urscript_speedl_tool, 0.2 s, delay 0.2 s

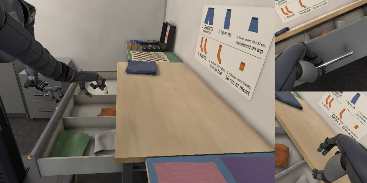R -175 370 734, 29 93 23, 73 -37 57, 44, tips 15 17 124, 24 76 126, 6 76 125, -10 40 66, -21 39 60. L -453 582 974, 45 84 -30, -89 45 -7, 0, tips 15 -45 122, 18 -54 125, 4 -48 123, -13 -47 122, -28 -52 110. Base. Camera 624, 2 45 89, 100 -4 0

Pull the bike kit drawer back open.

speedl(in_tool([0.000, 0.000, 0.000, 0.00, 0.00, 0.00]), a=5) # right
rq_move(140) # right
set_thumb([0.000, 0.000, 0.000]) # right
set_index([0.000, 0.000, 0.000]) # right
set_middle([0.000, 0.000, 0.000]) # right
set_ring([0.000, 0.000, 0.000]) # right
set_little([0.000, 0.000, 0.000]) # right
speedl(in_tool([0.008, 0.055, -0.022, 0.00, 0.00, 0.00]), a=5) # left
rq_move(255) # left
set_thumb([0.000, 0.000, 0.000]) # left
set_index([0.000, 0.000, 0.000]) # left
set_middle([0.000, 0.000, 0.000]) # left
set_ring([0.000, 0.000, 0.000]) # left
set_little([0.000, 0.000, 0.000]) # left
set_base([0.000, 0.000, 0.00])
